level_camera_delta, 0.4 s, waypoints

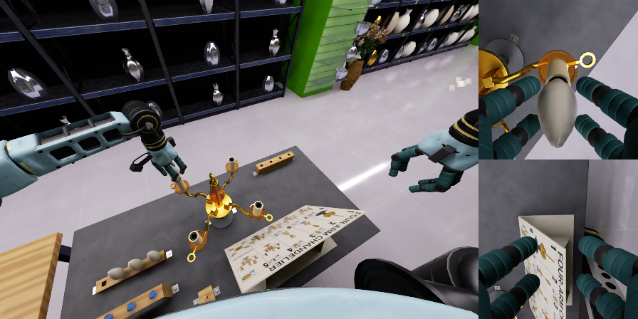R 423 336 223, 0 100 0, 44 0 -90, 33, tips 18 -25 131, 19 24 131, -19 24 131, -19 -24 131. L -229 454 323, 2 100 0, -84 2 54, 28, tips 19 22 131, 19 -22 131, -19 -22 131, -19 22 131. Base. Head -10 50. Camera 736, 0 77 64, 100 0 0

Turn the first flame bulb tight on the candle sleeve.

R500500500500500500501t500500500i500501500m500500500r500501500 L500500500500500500492t500495500i500504500m500505500r500495500 B500500500
